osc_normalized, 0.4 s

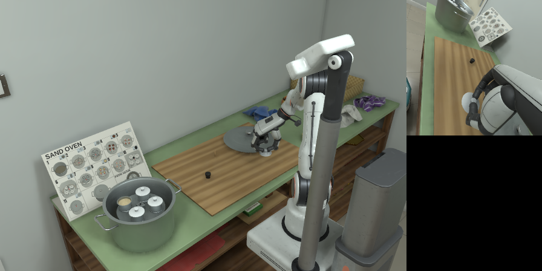R 483 -244 112, 0 -2 -100, 63 78 -2, 2, tips 24 49 155, 26 81 156, 9 64 90, -14 61 80, -31 59 73. Base. Camera -504 925 1110, 67 -54 -51, -64 -77 -2

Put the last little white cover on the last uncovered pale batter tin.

[0.069, 0.583, 0.104, 0.010, 0.002, -0.016, 1.00, 0.000, 0.000, 0.000, 0.000, 0.000, 0.000, 0.000, 0.000, 0.000, 0.000, 0.000, 0.000, 0.000, 0.000, 0.000, 0.000, 0.000, 0.000]
